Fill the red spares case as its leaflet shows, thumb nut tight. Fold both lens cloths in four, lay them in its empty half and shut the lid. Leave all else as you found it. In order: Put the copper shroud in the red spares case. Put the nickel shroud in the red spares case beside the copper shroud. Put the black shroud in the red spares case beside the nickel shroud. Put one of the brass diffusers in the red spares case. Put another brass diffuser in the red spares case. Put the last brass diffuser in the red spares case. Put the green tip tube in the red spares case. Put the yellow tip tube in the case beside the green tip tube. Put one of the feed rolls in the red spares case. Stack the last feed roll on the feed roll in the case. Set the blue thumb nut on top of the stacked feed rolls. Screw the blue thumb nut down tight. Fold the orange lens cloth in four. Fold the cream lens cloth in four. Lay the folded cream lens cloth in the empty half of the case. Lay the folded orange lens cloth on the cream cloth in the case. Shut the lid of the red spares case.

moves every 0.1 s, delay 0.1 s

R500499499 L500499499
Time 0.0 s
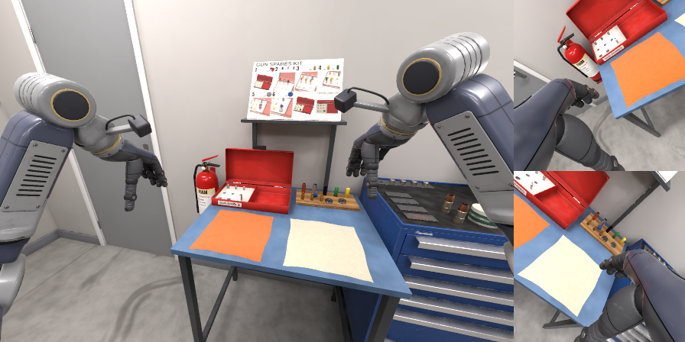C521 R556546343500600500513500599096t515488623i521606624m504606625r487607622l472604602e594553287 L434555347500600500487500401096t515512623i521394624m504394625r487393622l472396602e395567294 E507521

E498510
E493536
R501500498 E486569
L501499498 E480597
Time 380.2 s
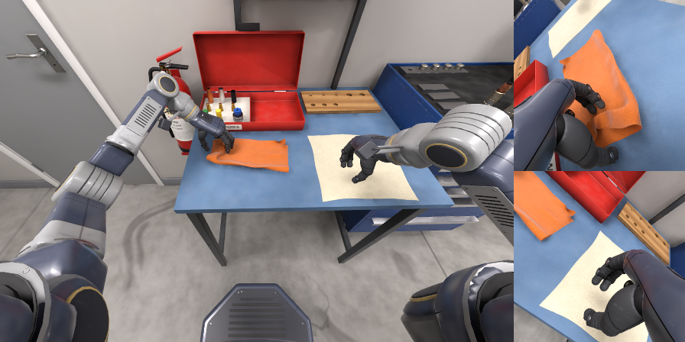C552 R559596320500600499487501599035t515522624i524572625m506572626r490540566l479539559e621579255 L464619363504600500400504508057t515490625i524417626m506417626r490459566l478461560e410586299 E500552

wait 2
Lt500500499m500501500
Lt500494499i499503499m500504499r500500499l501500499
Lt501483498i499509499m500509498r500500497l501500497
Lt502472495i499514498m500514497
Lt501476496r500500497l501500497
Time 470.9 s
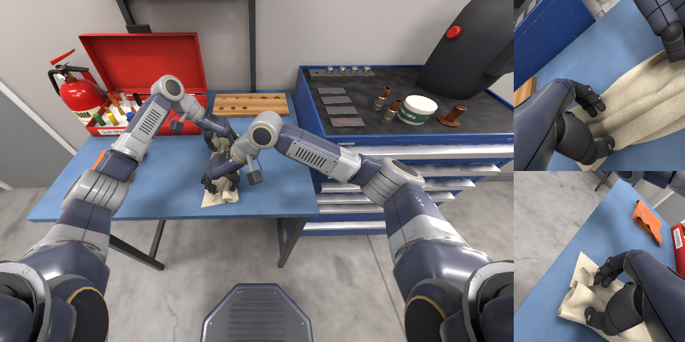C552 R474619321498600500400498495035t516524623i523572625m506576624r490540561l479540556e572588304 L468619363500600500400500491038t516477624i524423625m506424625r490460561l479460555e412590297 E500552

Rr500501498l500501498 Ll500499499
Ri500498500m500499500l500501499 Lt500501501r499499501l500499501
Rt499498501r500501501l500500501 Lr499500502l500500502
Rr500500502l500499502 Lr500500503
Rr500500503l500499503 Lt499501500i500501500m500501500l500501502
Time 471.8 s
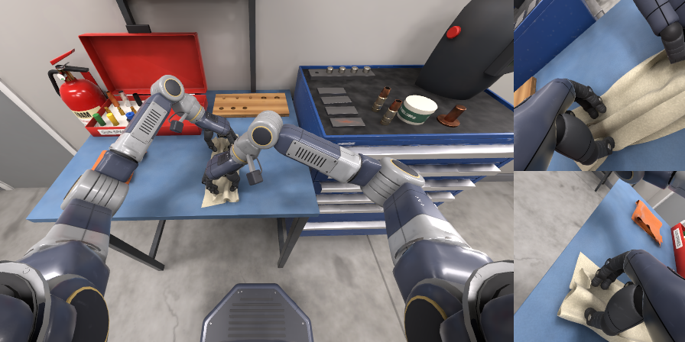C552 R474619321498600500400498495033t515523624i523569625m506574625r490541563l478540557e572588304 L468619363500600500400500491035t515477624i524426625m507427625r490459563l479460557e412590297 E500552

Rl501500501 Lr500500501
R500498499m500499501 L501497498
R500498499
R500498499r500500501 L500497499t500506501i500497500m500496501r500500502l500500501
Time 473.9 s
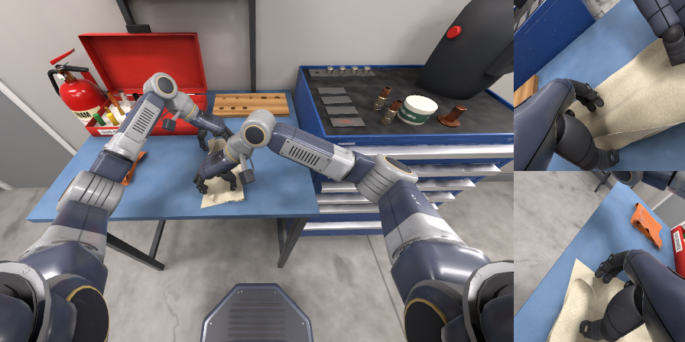C552 R469618320498600500400498495065t515507624i523587625m506586626r491541566l479539559e568587306 L463617362500600500400500491065t515493624i524414625m507413625r490459566l479461559e409590295 E500552

R494499498 L494499498
R494499498 L494499498
R493499498 L494500498
R493499498 L494500498
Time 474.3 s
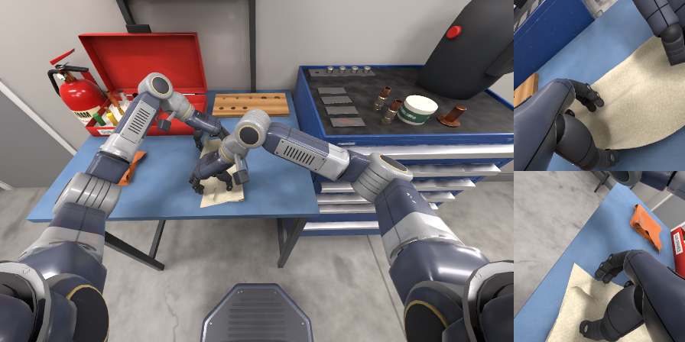C552 R467618320498600500400498495065t515507624i523587625m506586626r491541566l479539559e566587306 L461617362500600500400500491065t515493624i524414625m507413625r490459566l479461559e409590295 E500552

R494500498 L493499499
R495500498 L494499499
L497499499
R500499499
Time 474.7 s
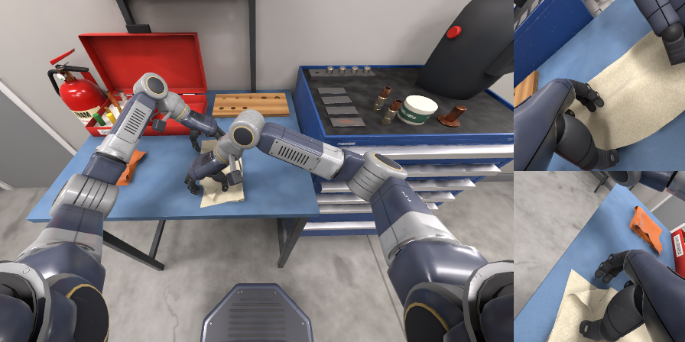C552 R464618319498600500400498495065t515507624i523587625m506586626r491541566l479539559e564586307 L457617361500600500400500491065t515493624i524414625m507413625r490459566l479461559e407590294 E500552

hold
hold
R498500498 L499494498
R496500496 L498490497
R495499495e497498501 L498488497
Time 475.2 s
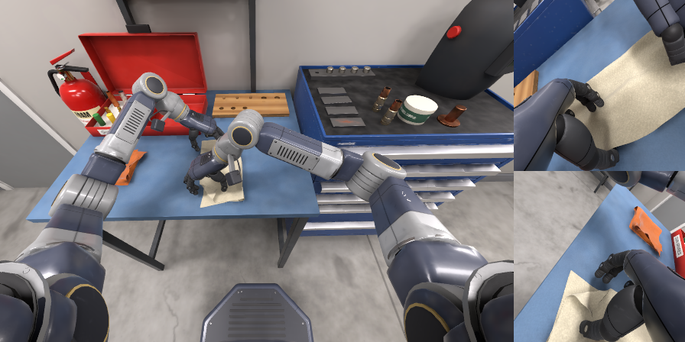C552 R463618319498600500400498495065t515507624i523587625m506586626r491541566l479539559e563586307 L457617361500600500400500491065t515493624i524414625m507413625r490459566l479461559e407590294 E500552

R495499495e497496502 L498488497
R495500496 L498487497
R495500496 L498488497
R495499496 L498488497
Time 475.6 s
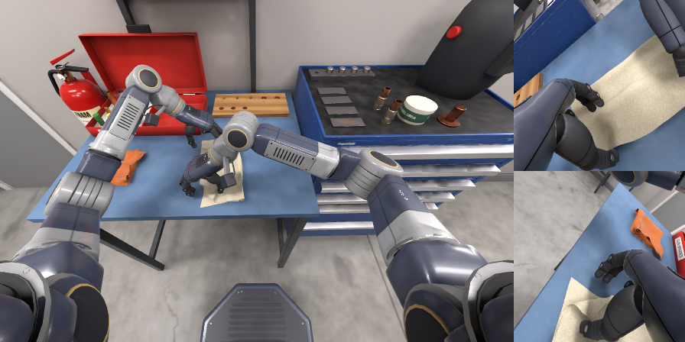C552 R461618318498600500400498495065t515507624i523587625m506586626r491541566l479539559e561585308 L456611360500600500400500491065t515493624i524414625m507413625r490459566l479461559e406588294 E500552

R495499496 L497488496e496492501
R495499496 L490487491
R495500496 L482486484
R495500495 L478486481
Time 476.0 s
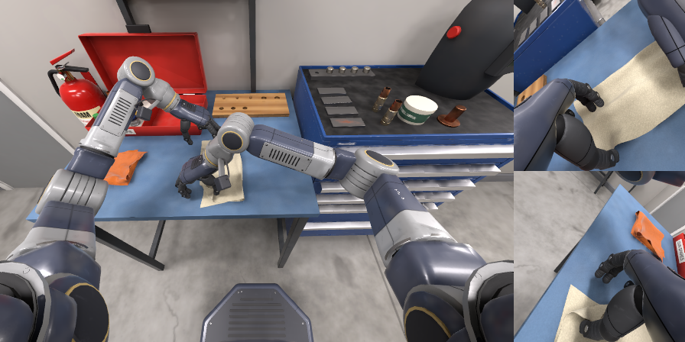C552 R458618316498600500400498495065t515507624i523587625m506586626r491541566l479539559e559585308 L452606358500600500400500491065t515493624i524414625m507413625r490459566l479461559e402586292 E500552

R495500495 L477487481
R495499495 L478487481
R495499495 L479486481e485495488
R495499495 L479486481e481489486
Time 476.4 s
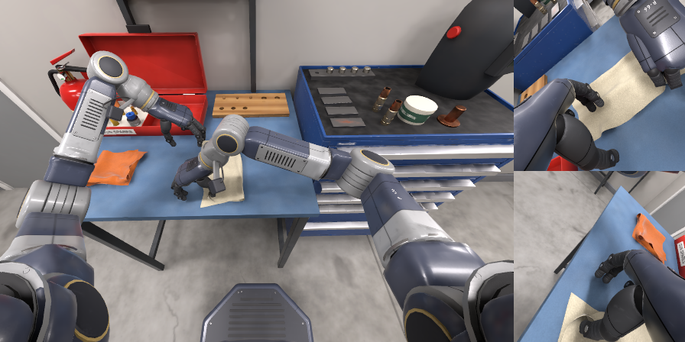C552 R455618315498600500400498495065t515507624i523587625m506586626r491541566l479539559e557585308 L442600350501600500400501491065t515493624i524414625m507413625r490459566l479461559e396586286 E500552

R495500495 L478486482e478483484
R495500496 L478487481e479483483
R495499496 L478486481e480482482
R495499495 L478486481e481480482
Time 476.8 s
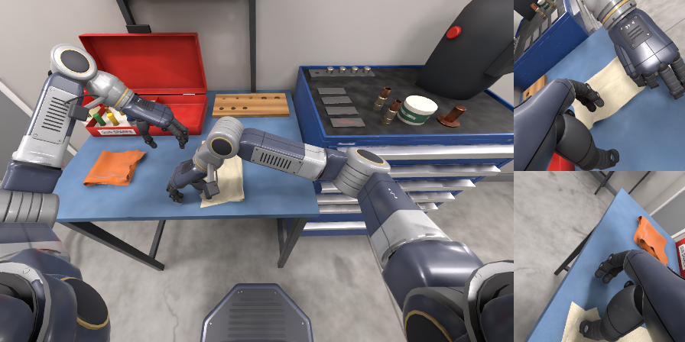C552 R453618313498600500400498495065t515507624i523587625m506586626r491541566l479539559e555584309 L432595342500600500400500491065t515493624i524414625m507413625r490459566l479461559e386579278 E500552

R494499495 L478487481e482480480
R494499495 L479490478e483484476
R494498495 L479493475e484486473
R494498496 L479495474e486488472
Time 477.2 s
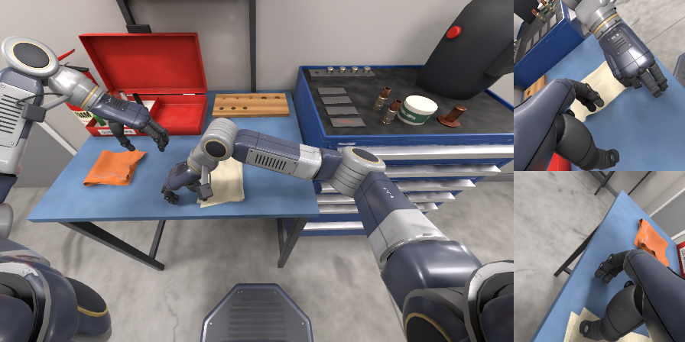C552 R450618311498600500400498495065t515507624i523587625m506586626r491541566l479539559e552584309 L422590333500600500400500491065t515493624i524414625m507413625r490459566l479461559e378572267 E500552

R494498496 L478495474e487487470
R494499496 L479495473e489487471
R494499496 L479494473e491487471
R494498496 L479494474e493486473
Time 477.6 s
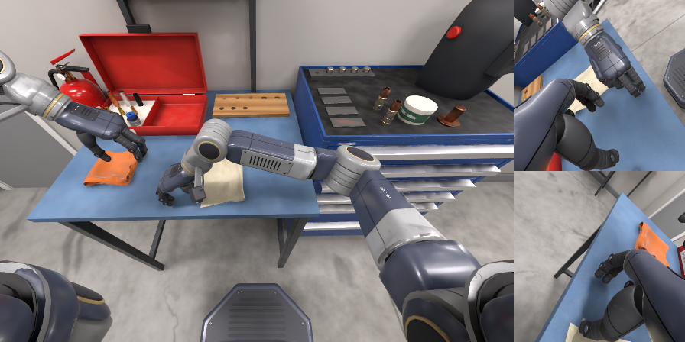C552 R447618310498600500400498495065t515507624i523587625m506586626r491541566l479539559e550583309 L414588323500600500400500491065t515493624i524414625m507413625r490459566l479461559e374568256 E500552

R495498495 L479495474e494483470
R495498496 L479495473e496487472
R495498496 L480495475e498492477
R497499497 L488496484e499493486
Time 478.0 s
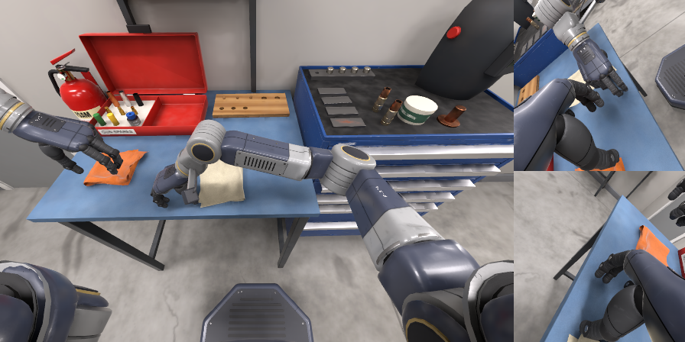C552 R445617309498600500400498495065t515507624i523587625m506586626r491541566l479539559e547583310 L404586312500600500400500491065t515493624i524414625m507413625r490459566l479461559e371562243 E500552

hold
hold
R501499500
hold
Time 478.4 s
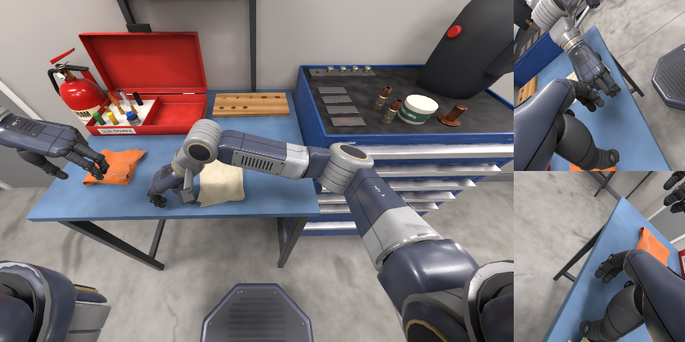C552 R444616308498600500400498495065t515507624i523587625m506586626r491541566l479539559e546582310 L401585308500600500400501491065t515493624i524414625m507413625r490459566l479461559e371559239 E500552

hold
R506487499
R511477500500501500500
R511482502500507500500e509489503
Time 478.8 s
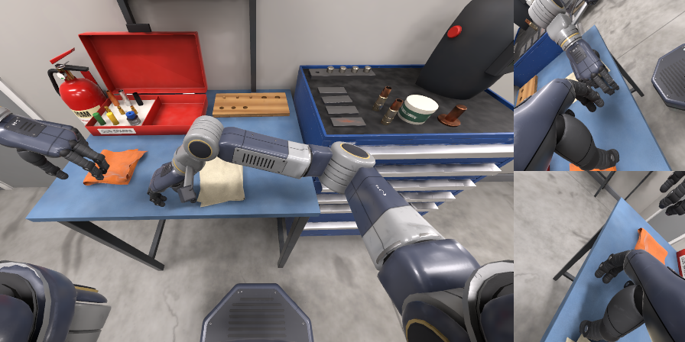C552 R445613309498600500400498495065t515507624i523587625m506586626r491541566l479539559e547581310 L401585308500600500400500491065t515493624i524414625m507413625r490459566l479461559e371560239 E500552

R510494502499512500500
R509500502499515499500 L501500499
R509501502499516499500
R509500502499516499500
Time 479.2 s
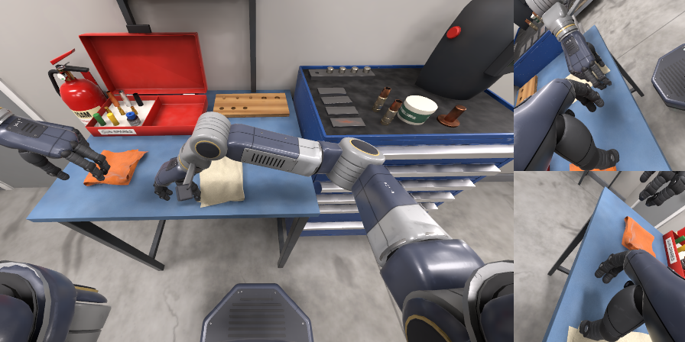C552 R449611310499600499401499517065t515507624i523587625m506586626r491541566l479539559e551579311 L401585308500600500400500491065t515493624i524414625m507413625r490459566l479461559e371560239 E500552

R510500502499516499500
R510500502499515499500
R509499503499515499500e503495501
R509500503499516499500e502494501
